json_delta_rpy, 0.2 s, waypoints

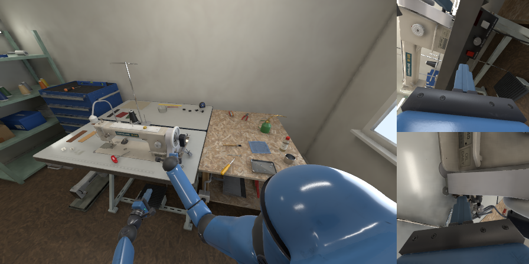R 701 -274 797, 66 -40 -64, 55 -33 77, 0. L 632 -57 713, 76 -64 -12, -22 -8 -97, 0. Camera 103 -49 1446, 68 -46 -57, -56 -83 0

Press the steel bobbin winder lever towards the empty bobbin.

{"right": {"position": {"x": -13.9, "y": 11.6, "z": 6.4}, "rotation": {"roll": -0.1, "pitch": 0.0, "yaw": 0.0}}, "left": {"position": {"x": 21.5, "y": -24.5, "z": -11.5}, "rotation": {"roll": 4.6, "pitch": -3.4, "yaw": -2.8}}}
